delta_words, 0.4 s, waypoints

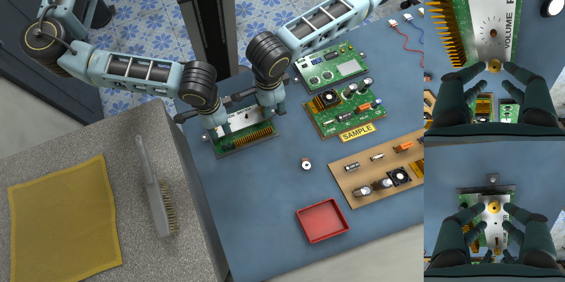R -68 605 259, 7 100 3, -28 -1 96, 29, tips 19 -22 131, 19 22 131, -19 22 131, -19 -22 131. L 71 606 309, 8 100 2, -29 0 96, 28, tips 19 22 131, 19 -22 131, -19 -21 131, -19 22 131. Base. Camera 660, -14 93 33, 99 14 0

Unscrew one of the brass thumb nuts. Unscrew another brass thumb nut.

R left 3 near 16 cw 56 open 1t500499500i500500500m500500500r500500500 L left 3 near 16 cw 56 close 1t499500500i500500500r500500500 B500500500
